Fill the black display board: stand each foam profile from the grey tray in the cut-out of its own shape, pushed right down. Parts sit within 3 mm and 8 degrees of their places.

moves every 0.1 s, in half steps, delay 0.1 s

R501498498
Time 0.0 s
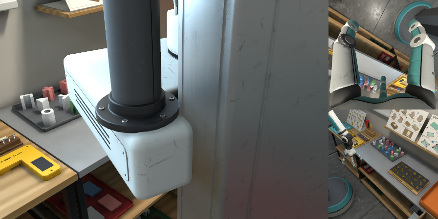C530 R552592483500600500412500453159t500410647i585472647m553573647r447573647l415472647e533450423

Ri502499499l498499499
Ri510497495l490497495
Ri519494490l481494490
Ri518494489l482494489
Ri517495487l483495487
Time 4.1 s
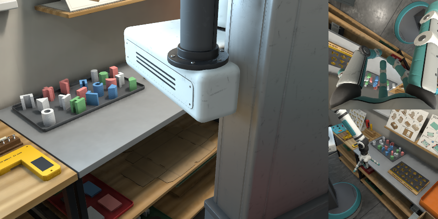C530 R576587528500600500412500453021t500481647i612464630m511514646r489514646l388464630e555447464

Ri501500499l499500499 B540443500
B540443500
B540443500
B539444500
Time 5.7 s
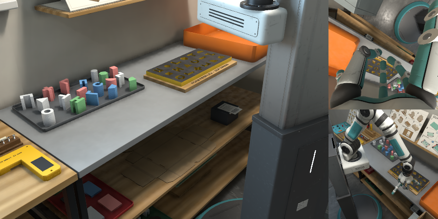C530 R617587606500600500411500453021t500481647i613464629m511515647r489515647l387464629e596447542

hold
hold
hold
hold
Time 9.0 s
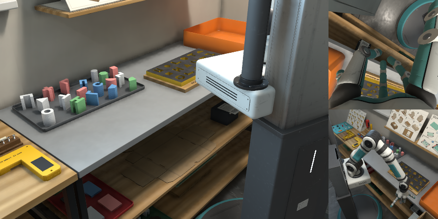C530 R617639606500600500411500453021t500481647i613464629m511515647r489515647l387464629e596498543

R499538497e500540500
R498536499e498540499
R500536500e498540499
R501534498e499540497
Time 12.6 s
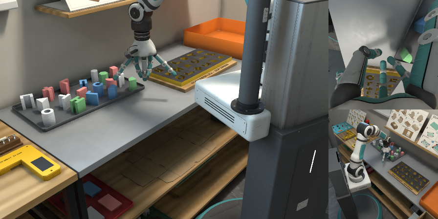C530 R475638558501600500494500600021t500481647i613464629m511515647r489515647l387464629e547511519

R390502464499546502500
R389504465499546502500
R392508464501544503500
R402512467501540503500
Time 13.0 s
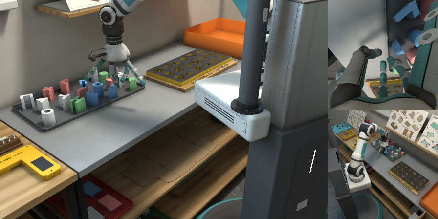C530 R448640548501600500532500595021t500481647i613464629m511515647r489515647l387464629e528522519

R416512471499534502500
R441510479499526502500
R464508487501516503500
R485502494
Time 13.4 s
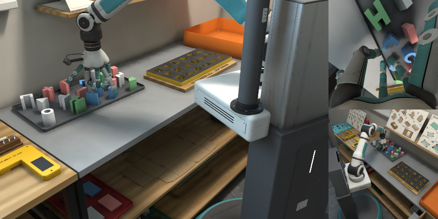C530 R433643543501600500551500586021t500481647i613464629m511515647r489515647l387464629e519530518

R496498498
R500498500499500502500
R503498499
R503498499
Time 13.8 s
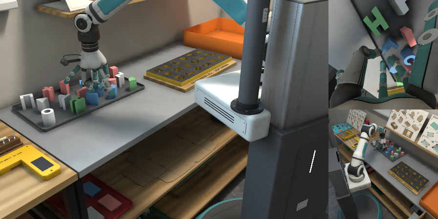C530 R432643543500600500552500586021t500481647i613464629m511515647r489515647l387464629e519531518

R502504501
R502514501
R502522501
R502526501500502500500
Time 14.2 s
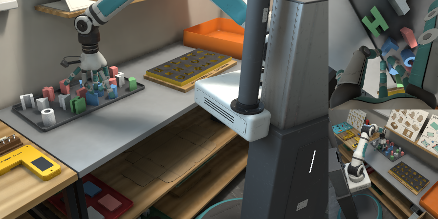C530 R432645543500600500551500586021t500481647i613464629m511515647r489515647l387464629e518532518

R500522500
R501516498
R503508499
hold
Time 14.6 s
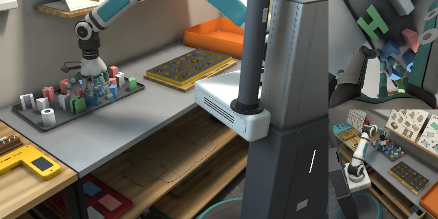C530 R432650543500600500552500585021t500481647i613464629m511515647r489515647l387464629e516534519

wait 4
R504496500
hold
hold
hold
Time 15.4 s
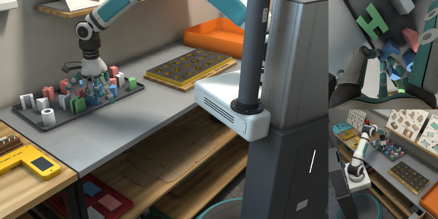C530 R432650544500600500552500585021t500481647i613464629m511515647r489515647l387464629e516534519

Rt500504500m498497500r502497500
Rt500505500m497496500r503496500
Rt500505500m497496500r503496500
Rt500505500m496495500r504495500
Rt500505500m496495500r504495500
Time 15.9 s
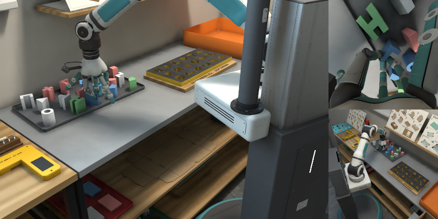C530 R432650544500600500552500585012t500487647i613464629m508511648r492511647l387464629e516534519

Rt500502499m498498499r502498499
Rt500502497i497501502m498498497r502498497l503501502
Ri496501503l504501503
R503492499t500503498i495501504l505501504
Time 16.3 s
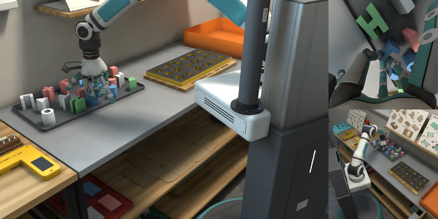C530 R432650544500600500552500585010t500487647i611464631m508510647r492510647l389464631e516534519

R503482499r501499499
R503466499
R503450499t500502499i498501502m499498499l502501502
R503440499
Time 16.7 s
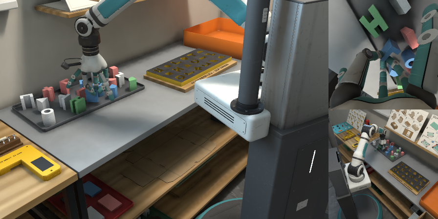C530 R432645544500600500552500585010t500487646i607465634m508510647r492510647l393465634e517532519

R503438499
R501446498
R503462499
R503478499
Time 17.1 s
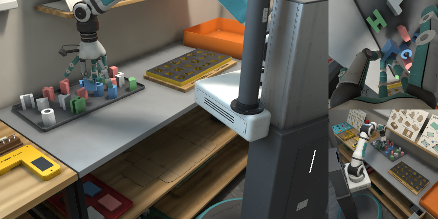C530 R432633544500600500552500585011t500487646i606466635m508510647r492510647l394466635e521528518

R503490499
hold
R503498499
hold
R510496503500498500500
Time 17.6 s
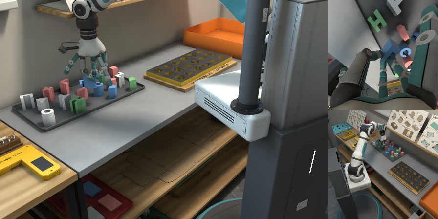C530 R432632544500600500552500585010t500487646i606466635m508510647r492510647l394466635e522527517

R524494511500494500500
R546492525502488501500
R570490538502480501500
R592490549500474500500
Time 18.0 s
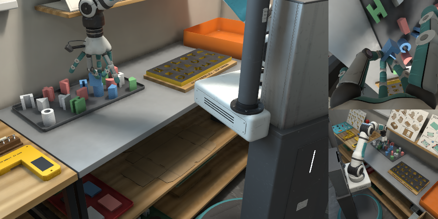C530 R442631549500600500544500590010t500487646i606466635m508510647r492510647l394466635e528522519

R605490559500472500500
R610492562500470500500
R613494561500468500500
R612496562500468500500
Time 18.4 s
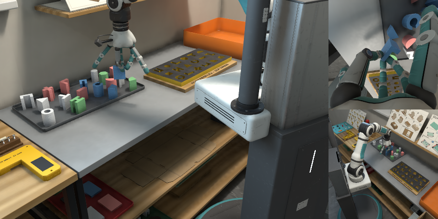C530 R462629561499600500525500597010t500487646i606466635m508510647r492510647l394466635e539516521

R614498563501468498500
R614498563501468498500
R611498564503468499500m498499499r502498499
R611498564503468499500
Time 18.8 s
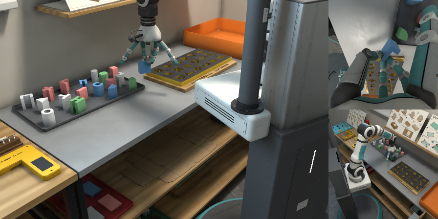C530 R489629578499600500497500600010t500487646i606466635m508510647r492510647l394466635e554509523

R610500562501468498500
R609502563501468498500
R608504565501468498500
R604508560501470498500
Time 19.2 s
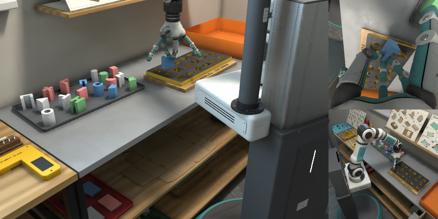C530 R510630590499600500476500597010t500487646i606466635m508510647r492510647l394466635e561508525

R594510553503474499500
R575510543503478499500
R550508529501484498500
R528504515
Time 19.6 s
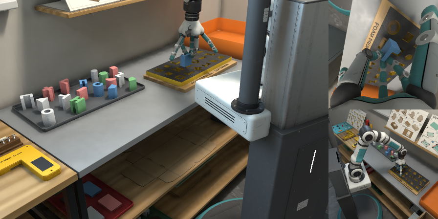C530 R529632602499600500457499590010t500487646i606466635m508510647r492510647l394466635e567508529

R511500506500498500500
hold
R503498499
R503498499501500498500
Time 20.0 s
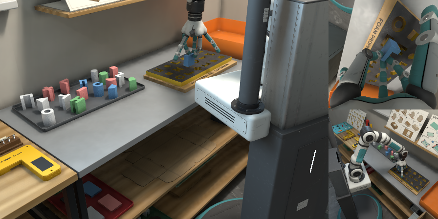C530 R530633603499600500456499590010t500487646i606466635m508510647r492510647l394466635e567508530

hold
hold
R502502496507502499500
R502506492514502499500
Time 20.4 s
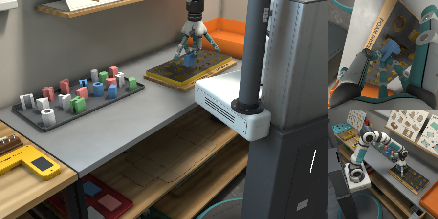C530 R530633603499600501456499590010t500487646i606466635m508510647r492510647l394466635e567508530

R504512488521502500500
R503516490522500501500
R502518492520500501500
R503520495515500501500
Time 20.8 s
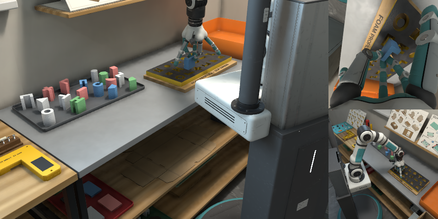C530 R531636602500599516457486589010t500487646i606466635m508510647r492510647l394466635e568507525

R503518495
R503514495
R503510495
R502508492
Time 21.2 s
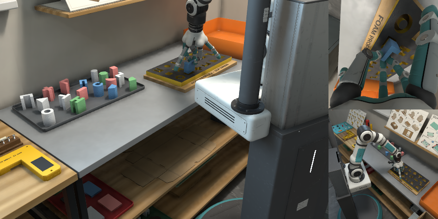C530 R531640601499598521457481588010t500487646i606466635m508510647r492510647l394466635e567507525

R502506492
R502502492
R503502495
R504504497
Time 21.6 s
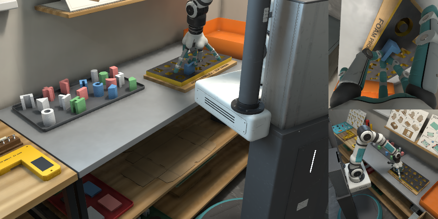C530 R531641599499598521457481588010t500487646i606466635m508510647r492510647l394466635e567507525

R504508505493500501500
R501510510484500500500
R501514514478500499500
R500518516476500498500
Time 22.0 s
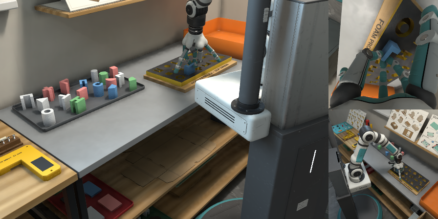C530 R531644601500599510457490590010t500487646i606466635m508510647r492510647l394466635e565509531

R501516512484500500500
R503512504493500501500
hold
R503500499
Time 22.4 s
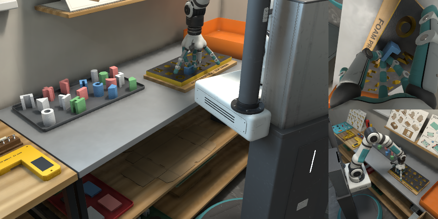C530 R531647602500600502457498590010t500487646i606466635m508510647r492510647l394466635e563512536

R501500498500500500500
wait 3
Rt500501500m499499500r501499499
Rt500499500m500499500r500499500
Rm500501500r500501500
Rm501501500r499501500
Rt500499500
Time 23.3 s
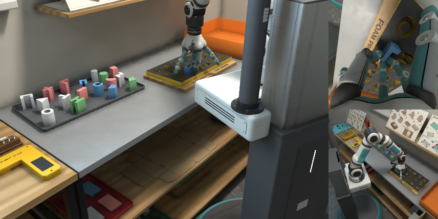C530 R531647602500600502457498590012t500486646i606466635m508511647r492511647l394466635e563512537

Rt500498500m501502500r499502500
R502498501t500497500m502503500r498503500
Ri502499498r498503500l498499498
Ri504498496l496498496
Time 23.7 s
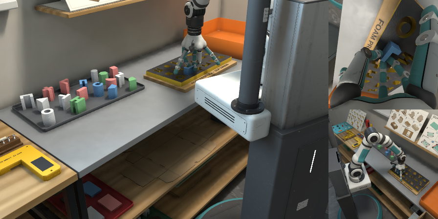C530 R531647602500600502457498590017t500484646i606466635m510513647r490513647l394466635e563512537

Rt500499500i505498495l495498495
R503490499i505499496l495499496
R503476499
R495466493
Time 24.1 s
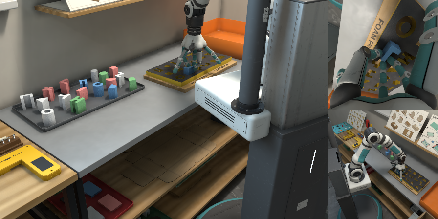C530 R531646603500600502457498590020t500483646i611464631m510514647r489514647l389464631e563512536

R481464485500498500500i501500499l499500499
R458470473500494500500
R432482454498492499500
R413490442498490499500
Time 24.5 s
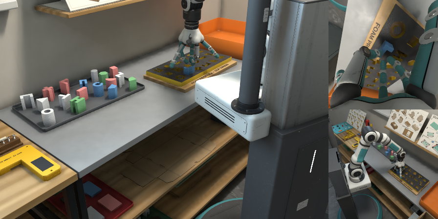C530 R526639599500600502455498589020t500483646i613464629m510514647r489514647l387464629e564510531

R403494436499490502500
R398496432499490502500
R397498431499488502500
R396498432499488502500
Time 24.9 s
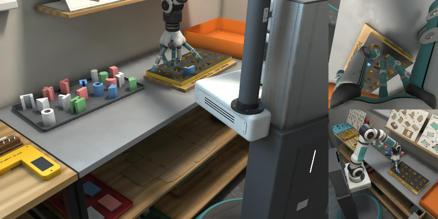C530 R505638585501600502449499586020t500483646i613464629m510514647r489514647l387464629e557510527

R397498433497488501500
R398498432497488501500
R397500433499490502500
R397500433499490502500
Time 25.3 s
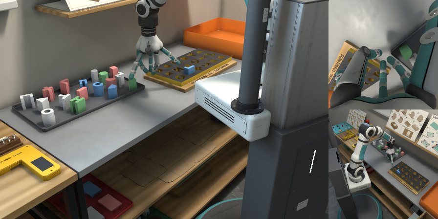C530 R481638570501600501441500581020t500483646i613464629m510514647r489514647l387464629e547512523

R398500432498488504500
R398504432498488504500
R397508433497488501500
R403510436497490501500
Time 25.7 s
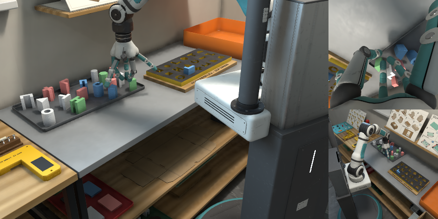C530 R458639554500600501434499576020t500483646i613464629m510514647r489514647l387464629e535518520

R415512443499492502500
R435512456499492502500
R459508471499494502500
R479504484
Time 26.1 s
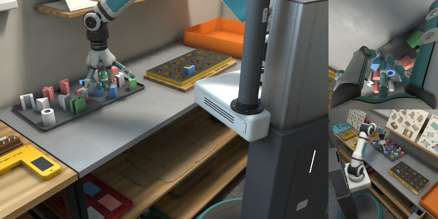C530 R439642542501600500429501571020t500483646i613464629m510514647r489514647l387464629e523526517

R492500493
hold
hold
hold
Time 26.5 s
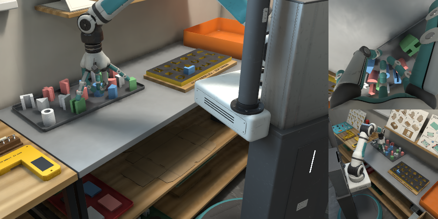C530 R436643540500600500428500570020t500483646i613464629m510514647r489514647l387464629e521528516

R503506499
R503518499
R503532499
R503542499
R503546499
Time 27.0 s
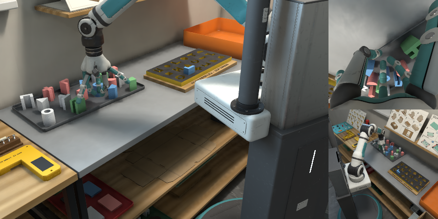C530 R436648540500600500428500570020t500483646i613464629m510514647r489514647l387464629e518531517

R503544499
R503534499
R503522499
R503510499
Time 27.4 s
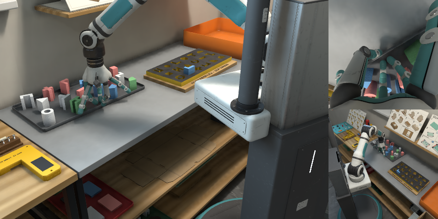C530 R436657540500600500428501570020t500483646i613464629m510514647r489514647l387464629e516534518

hold
hold
Rt500501501m499498500r502498500
Rt500504501m497495500r503496500
Rt500505500r503496500
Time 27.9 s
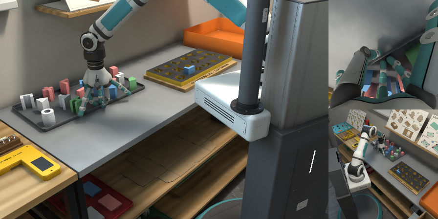C530 R436658540500600500428500570018t500483647i613464629m510514647r490514647l387464629e515535518

Rt500506499m496495499r504495499
Rt500506499m496495499r504495499
Rt500503500m496496500r503495500
Rt500499500m496495501r504496500
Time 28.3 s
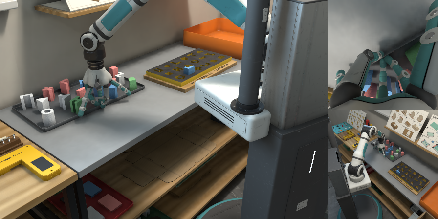C530 R436658540500600500428500570006t500489647i613464629m507508647r493508647l387464629e515535518

Rm495495501r505495501
Rt500509495i498500502m494494495r506494495l502500502
Rt500518490i496501504m491490489r510489489l504501504
Rt500523485i494502505m487486484r514486484l506502505
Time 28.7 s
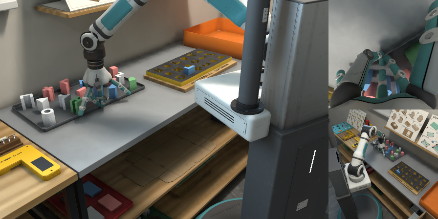C530 R436658540500600500428500570001t500489647i612464630m505504648r494504648l388464630e515534518

Ri494502505r513486486l506502505
Rt500520487i494502505m487485486l506502505
R506496497i494502505l506502505
R512496491i494502504l506502504
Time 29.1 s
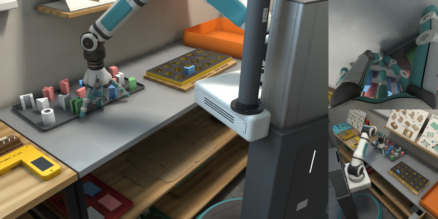C530 R437658539500600500428500570000t500492646i604466637m505505647r494505647l396466637e516534518

R521498482i494502504m487484486r513484486l506502504
R529498475t500518488i493502504l507502504
R537498470i493502504l507502504
R541498465i493502504l507502504
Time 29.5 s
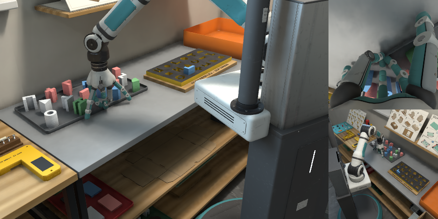C530 R442658535500600500428500570000t500492646i596469642m505505647r494506647l404469642e518530516

R547498459500500500500i494502503l506502503
R548496458
R548496458
R548498458
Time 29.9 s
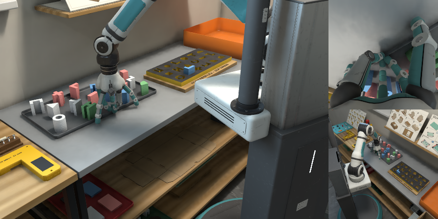C530 R451658527500600500428500570000t500492646i591471644m505505647r494506647l409471644e523526512

R548496458
R551496457
R549496456i499500501r514484485l501500501
R548496458
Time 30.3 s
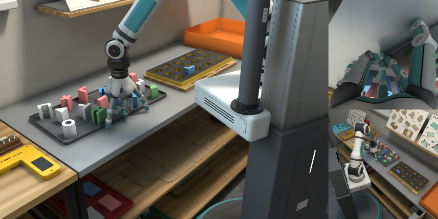C530 R462658517500600500428500570000t500492646i590471645m505505647r494506647l410471645e530519507

R548496458
R550496459
R547496459
R542496464
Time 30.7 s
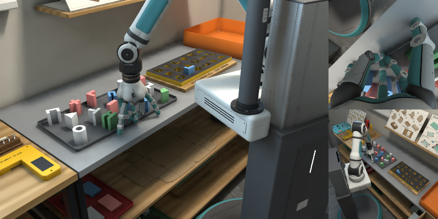C530 R473658508500600500428500570000t500492646i589471645m505505647r494506647l411471645e535515503

R537496470
R529496475
R521498482
R516498488
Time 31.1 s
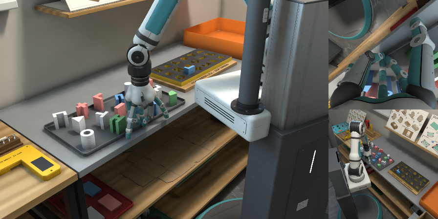C530 R479658503500600500428500570000t500492646i589471645m505505647r494506647l411471645e539513501

hold
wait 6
R502500501t500509495m493491493r508491493
Rt500501500m499500500r500499500
Rt500499500m500501500r500501500
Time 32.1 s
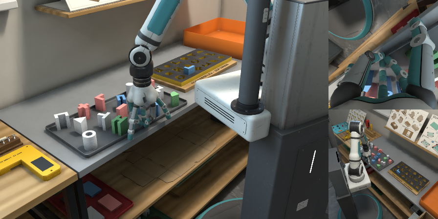C530 R480658502500600500428500570000t500492646i589471645m505505647r494506647l411471645e539513500

Rr500501499
Rt500500499m500500499r500500499
Rt500499499m501501499r500500499
Rt500495499i502500499m503504499r498504499l498500499
Rt500491500i512496493m504506500r497506500l488496493
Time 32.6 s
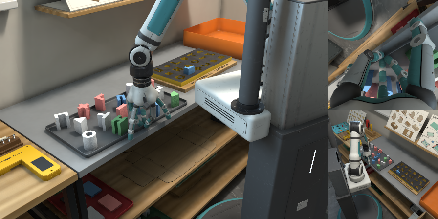C530 R480658502500600500428500570005t500490646i589471645m507507647r492507647l411471645e539513501

Rt500493500i513496492m503506500l487496492
Rt500498501i513496492l487496492
R503490499i512496491r500502500l488496491
R503476499i510497492l490497492
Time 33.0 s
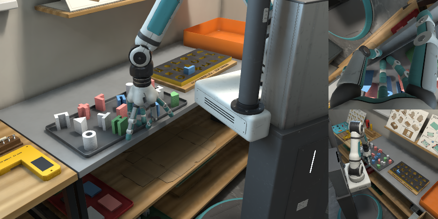C530 R480658502500600500428500570019t500482646i604466637m510513646r490513647l396466637e540512500

R500456500i505498496l495498496
R500436500i504499496l496499496
R491430500500496500500
R472438496500490500500i502499498l498499498
